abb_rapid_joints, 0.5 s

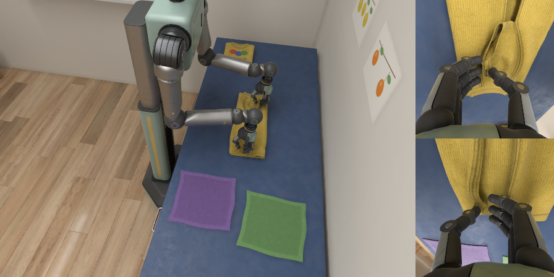R joints -5 2 -12 103 8 -106 4, 387 -177 816, -16 -1 -99, 99 1 -16, 14, tips 0 -17 145, 23 15 146, 0 15 147, -23 15 147. L joints 5 2 -17 94 20 -106 -3, 449 157 829, -12 0 -99, -99 0 12, 11, tips 0 16 145, 23 -13 146, 0 -13 146, -23 -13 147. Torso joints 868. Base. Camera 380 -1187 2071, -11 63 -77, 99 17 0
T_ROB_R: MoveAbsJ [-5.4,1.9,-12.0,102.7,7.6,-105.9,4.0], vmax, fine, tool0;
T_ROB_R: g_MoveTo 13.9;
T_ROB_R: Set_thumb [0.0,-16.6,145.1];
T_ROB_R: Set_index [23.0,15.2,146.3];
T_ROB_R: Set_middle [0.0,15.0,146.7];
T_ROB_R: Set_ring [-23.0,14.5,146.6];
T_ROB_L: MoveAbsJ [4.8,1.9,-17.4,94.3,20.5,-105.8,-3.3], vmax, fine, tool0;
T_ROB_L: g_MoveTo 11.3;
T_ROB_L: Set_thumb [0.0,16.3,145.1];
T_ROB_L: Set_index [23.0,-13.2,146.3];
T_ROB_L: Set_middle [0.0,-12.7,146.1];
T_ROB_L: Set_ring [-23.0,-13.0,146.7];
Set_torso [868.0];
Set_base [0.0,0.0,0.0];

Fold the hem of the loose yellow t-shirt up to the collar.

T_ROB_R: MoveAbsJ [-4.7,2.3,-12.4,103.4,7.6,-102.8,4.4], vmax, fine, tool0;
T_ROB_R: g_MoveTo 28.5;
T_ROB_R: Set_thumb [0.0,-24.0,145.0];
T_ROB_R: Set_index [23.0,21.5,146.3];
T_ROB_R: Set_middle [0.0,21.8,146.4];
T_ROB_R: Set_ring [-23.0,22.6,146.8];
T_ROB_L: MoveAbsJ [4.7,2.6,-17.4,98.0,20.6,-105.1,-3.2], vmax, fine, tool0;
T_ROB_L: g_MoveTo 28.6;
T_ROB_L: Set_thumb [0.0,23.6,145.1];
T_ROB_L: Set_index [23.0,-22.3,146.4];
T_ROB_L: Set_middle [0.0,-22.3,147.0];
T_ROB_L: Set_ring [-23.0,-22.2,146.7];
